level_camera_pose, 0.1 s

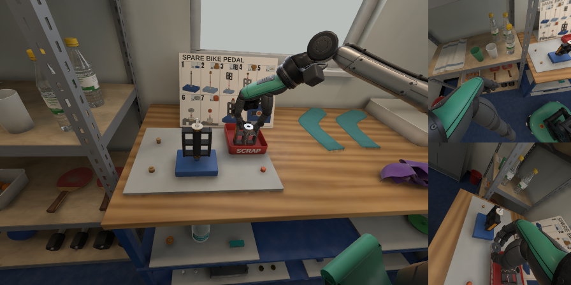R 110 254 398, -1 100 -1, -95 -1 30, 20, tips 15 27 125, 24 63 126, 6 61 125, -10 42 56, -22 42 51. L -463 77 46, 40 91 -14, 33 -29 -90, 96, tips 15 12 123, 21 -106 124, 4 -106 125, -13 -107 122, -28 -104 102. Base. Head -28 32. Camera 1286, 4 63 78, 100 -7 0
R528564349499600499405499530020t500500500i500500500m500500500r500500500l500500500 L384519261540591486533471410096t500500500i500500500m500500500r500500500l500500500 B500500500 E500500

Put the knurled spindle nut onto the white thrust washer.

R521558350500600499400500498005t502513497i498492498m500495498r500499501
